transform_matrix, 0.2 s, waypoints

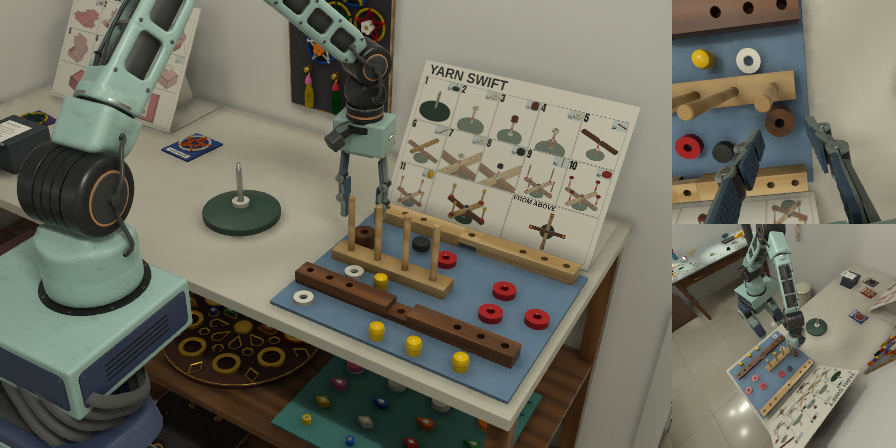R 531 -145 867, 0 0 -100, -10 99 0, 54. Base. Camera -554 -721 1610, 73 43 -54, 50 -86 0
matrix: -0.995 -0.104 0.005 0.531 -0.104 0.995 0.002 -0.145 -0.005 0.002 -1.000 0.867; gripper: 0.054
base: 0.000 0.000 0.000

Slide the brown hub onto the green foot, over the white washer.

matrix: -0.995 -0.103 0.010 0.532 -0.103 0.995 -0.004 -0.148 -0.009 -0.005 -1.000 0.858
